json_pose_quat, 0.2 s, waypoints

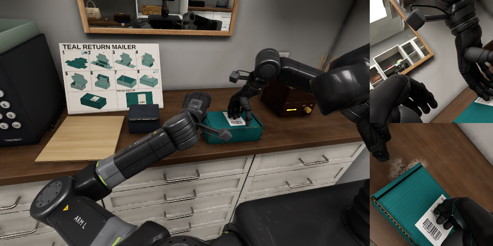R 502 -99 100, -31 -7 -95, 94 14 -32, 83, tips 15 3 124, 18 108 122, 4 95 126, -12 91 122, -27 92 108. L 504 45 147, 62 -36 -70, -61 35 -71, 30, tips 14 -24 124, 21 -69 125, 4 -69 125, -13 -70 122, -28 -72 110. Base. Camera -16 251 485, 79 -21 -58, -22 -97 6
{"right": {"position": [0.502, -0.099, 0.100], "rotation": [0.097, -0.641, -0.750, 0.130], "gripper": 0.083, "thumb": [0.015, 0.003, 0.124], "index": [0.018, 0.108, 0.122], "middle": [0.004, 0.095, 0.126], "ring": [-0.012, 0.091, 0.122], "little": [-0.027, 0.092, 0.108]}, "left": {"position": [0.504, 0.045, 0.147], "rotation": [0.192, -0.461, 0.798, -0.337], "gripper": 0.030, "thumb": [0.014, -0.024, 0.124], "index": [0.021, -0.069, 0.125], "middle": [0.004, -0.069, 0.125], "ring": [-0.013, -0.070, 0.122], "little": [-0.028, -0.072, 0.110]}, "base": [0.000, 0.000, 0.000]}

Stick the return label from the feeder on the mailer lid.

{"right": {"position": [0.497, -0.099, 0.091], "rotation": [0.112, -0.634, -0.751, 0.150], "gripper": 0.079, "index": [0.023, 0.105, 0.123], "middle": [0.004, 0.096, 0.125], "ring": [-0.012, 0.098, 0.122], "little": [-0.028, 0.099, 0.105]}, "left": {"position": [0.505, 0.045, 0.147], "gripper": 0.032, "thumb": [0.015, -0.023, 0.124], "index": [0.021, -0.071, 0.125], "middle": [0.004, -0.071, 0.125], "ring": [-0.013, -0.072, 0.122], "little": [-0.028, -0.074, 0.110]}}
